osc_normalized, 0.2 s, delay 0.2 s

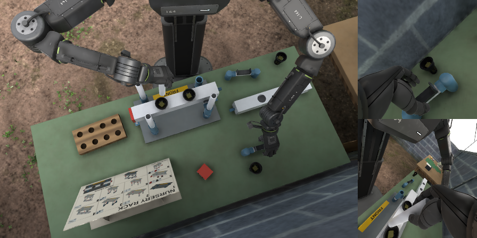R 336 -109 359, -1 -1 -100, -27 96 -1, 17, tips 13 24 104, 18 55 105, 3 54 106, -11 49 103, -23 51 92. L 558 313 81, 0 -1 -100, -97 -24 0, 48, tips 13 -9 105, 17 -69 106, 4 -70 105, -10 -70 102, -23 -71 92. Base. Camera 700 -63 1215, -25 1 -97, 5 100 0

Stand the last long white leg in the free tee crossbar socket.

[-0.128, 0.246, -0.060, -0.001, -0.005, 0.082, 0.94, -0.006, -0.003, 0.000, 0.000, 0.000, 0.000, 0.002, -0.006, -0.005, 0.000, 0.000, 0.000, 0.000, 0.000, 0.000, 0.000, 0.002, -0.001, 0.000, 0.000, 0.000, -0.18, 0.000, 0.000, 0.000, 0.000, 0.000, 0.000, 0.000, 0.000, 0.000, 0.000, 0.000, 0.000, 0.000, 0.000, 0.000, 0.000, 0.000, 0.000]
